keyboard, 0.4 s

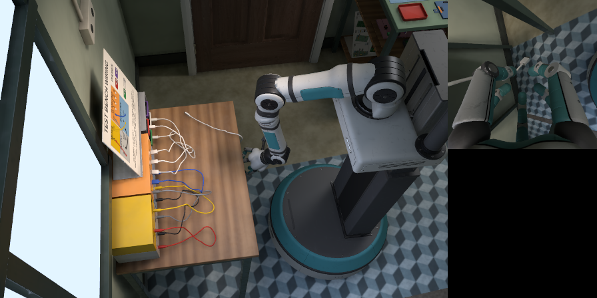R 89 1773 939, -53 81 25, 31 47 -83, 45, tips 0 -31 147, 29 -10 147, 18 25 147, -18 25 147, -29 -9 147. Base. Camera 2360, 0 87 50, 100 0 0

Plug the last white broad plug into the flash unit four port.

> a8 f9 w5 j1 x1 index -1 0 0 middle -1 0 0 ring 0 -1 0 little 1 0 0
